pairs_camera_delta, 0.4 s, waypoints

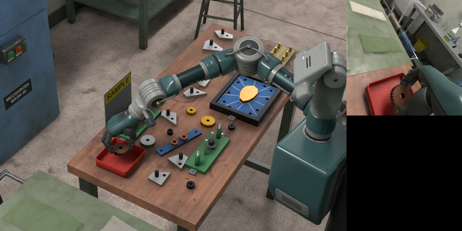R -169 102 1849, -3 77 64, -99 8 -13, 42, tips 15 18 125, 24 75 125, 6 75 125, -10 43 56, -22 42 51. Base. Camera 1347, 3 -76 -65

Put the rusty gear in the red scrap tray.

position x=+0 y=+29 z=+25 grip=-16 thumb thumb_x=+2 thumb_y=+24 thumb_z=-5 index index_x=-2 index_y=-12 index_z=-3 middle middle_x=+0 middle_y=-11 middle_z=-3 ring ring_x=+0 ring_y=-1 ring_z=+0 little little_x=+1 little_y=-1 little_z=+0 | base forward=+0 left=+0 turn_left=+0.0
